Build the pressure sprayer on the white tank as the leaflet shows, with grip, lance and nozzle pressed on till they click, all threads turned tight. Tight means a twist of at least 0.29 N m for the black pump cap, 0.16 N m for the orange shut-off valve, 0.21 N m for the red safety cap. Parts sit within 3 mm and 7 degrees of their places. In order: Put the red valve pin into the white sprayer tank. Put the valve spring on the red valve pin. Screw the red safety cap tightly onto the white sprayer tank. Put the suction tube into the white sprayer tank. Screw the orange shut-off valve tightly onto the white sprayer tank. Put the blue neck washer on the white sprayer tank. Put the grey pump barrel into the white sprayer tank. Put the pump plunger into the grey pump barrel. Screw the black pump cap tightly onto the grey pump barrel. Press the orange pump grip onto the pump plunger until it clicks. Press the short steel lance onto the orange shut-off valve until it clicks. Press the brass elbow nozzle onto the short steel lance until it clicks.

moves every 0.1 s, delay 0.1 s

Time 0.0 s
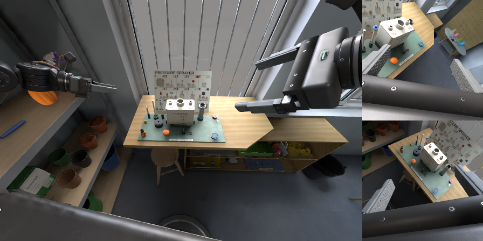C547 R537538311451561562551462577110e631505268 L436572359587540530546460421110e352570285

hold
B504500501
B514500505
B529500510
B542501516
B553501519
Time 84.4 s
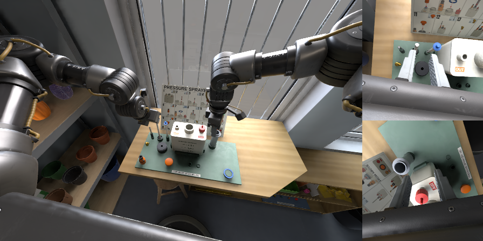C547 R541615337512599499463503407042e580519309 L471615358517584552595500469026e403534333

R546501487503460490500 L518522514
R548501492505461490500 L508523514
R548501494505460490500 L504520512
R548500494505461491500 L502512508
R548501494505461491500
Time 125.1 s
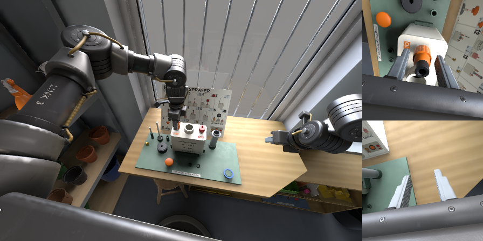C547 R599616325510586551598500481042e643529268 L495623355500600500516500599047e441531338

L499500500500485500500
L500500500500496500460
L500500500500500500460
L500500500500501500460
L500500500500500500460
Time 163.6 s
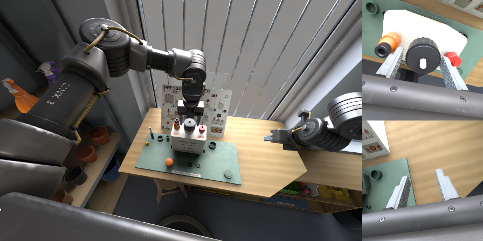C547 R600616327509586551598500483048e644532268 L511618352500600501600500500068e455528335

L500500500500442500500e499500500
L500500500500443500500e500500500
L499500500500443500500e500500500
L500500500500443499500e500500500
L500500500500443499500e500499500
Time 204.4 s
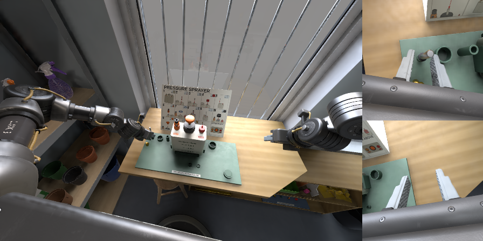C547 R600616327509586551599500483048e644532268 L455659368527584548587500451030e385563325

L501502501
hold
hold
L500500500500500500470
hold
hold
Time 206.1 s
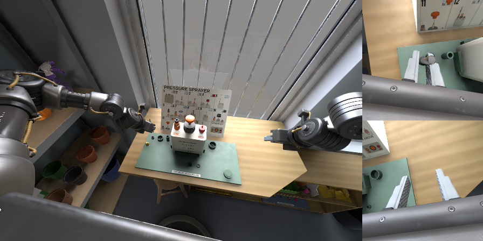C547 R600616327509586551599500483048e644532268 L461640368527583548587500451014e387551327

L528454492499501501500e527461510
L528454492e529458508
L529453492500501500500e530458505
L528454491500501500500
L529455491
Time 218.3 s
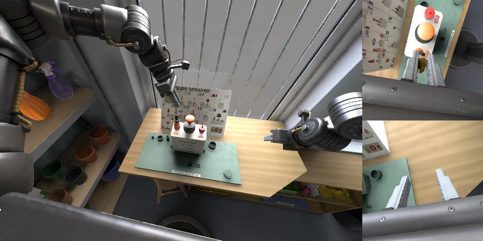C547 R600616327509586551599500483048e644532268 L497588355535594496488500401016e418508328

L500508500
L500509500
L500511501
L500512501
L500511500
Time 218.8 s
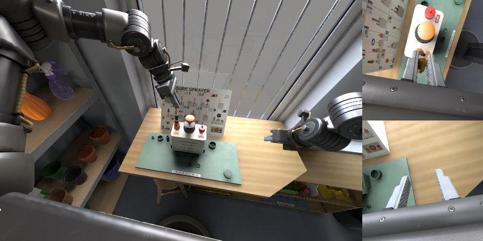C547 R600616327509586551599500483048e644532268 L497590355536593496488501401016e418510329

L500500501500500500500
hold
hold
hold
hold
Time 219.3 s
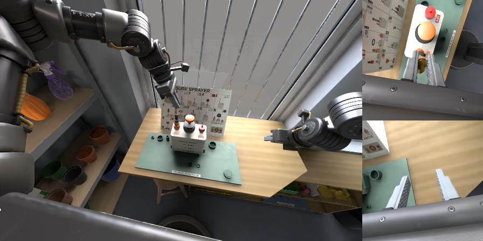C547 R600616327509586551599500483048e644531267 L497590355536593496488500401016e417510328

hold
hold
L500500500500500500514
hold
hold
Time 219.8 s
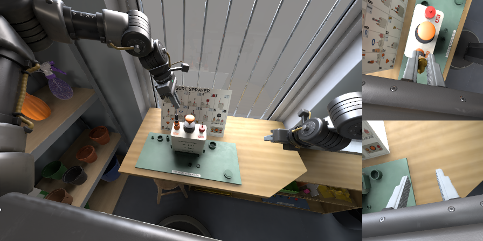C547 R600616327509586551599500483048e644531268 L497591355535593496488501401016e418510328

hold
hold
hold
L498496500
L495486500
L489477500500498500500
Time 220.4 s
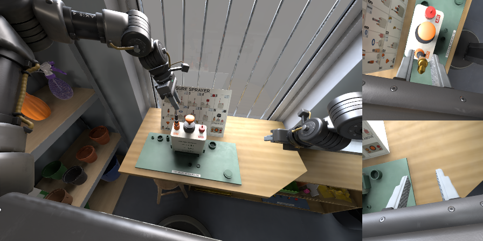C547 R600616327509586551599500483048e644532268 L497590355535593496488501401030e417510328

L480474501500492499500
L472481501501483498500
L466496501502474498500
L462509501502468497500
L461516501502465496500e461511487
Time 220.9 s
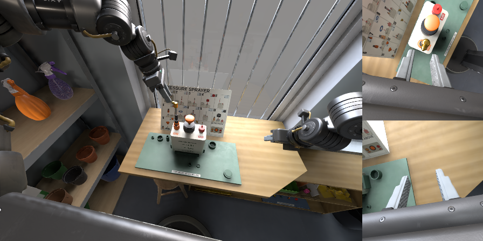C547 R600616327509586551599500483048e644532268 L486581356537593505509502400030e405507323

L463516501503466496500
L468514500503469497500
L473511500502475498500
L480509500501481499500
L485507501500487499500
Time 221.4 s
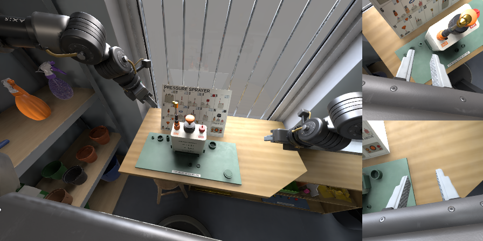C547 R600616327509586551599500483048e644532268 L469589356533590529560504420030e389512318

L493503500500494499500
L497501500500498500500
hold
hold
hold
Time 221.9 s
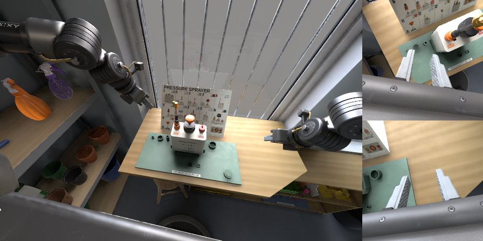C547 R600616327509586551599500483048e644532268 L465590357530589534570503428030e387513317

hold
L500500500
hold
hold
hold
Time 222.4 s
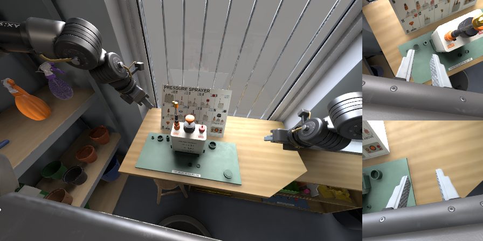C547 R600616327509586551599500483048e644532268 L465590357530589534570503428030e387513317

hold
hold
hold
hold
hold
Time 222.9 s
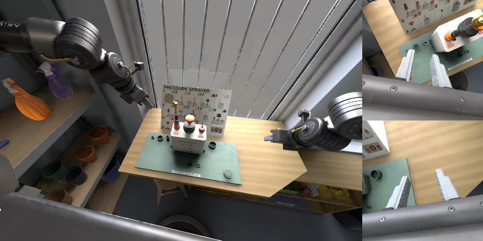C547 R600616327509586551599500483048e644532268 L465590357530589534570503428030e387513317

done
